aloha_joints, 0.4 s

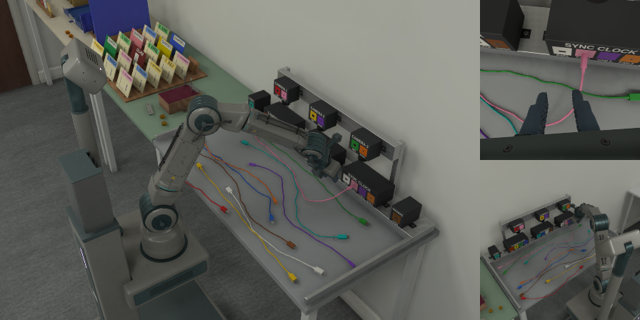R joints 15 22 -15 96 37 44 -64, 619 -198 123, 50 12 -86, 22 -97 0, 30. Torso joints 330. Base. Camera -366 -1210 1279, 41 67 -62, 84 -54 -2
[0.269, 0.377, -0.254, 1.681, 0.650, 0.774, -1.111, 0.27, 0.330, 0.000, 0.000, 0.000]

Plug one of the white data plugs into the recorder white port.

[0.336, 0.245, -0.179, 1.839, 0.667, 0.891, -1.423, 0.27, 0.330, 0.000, 0.000, 0.000]
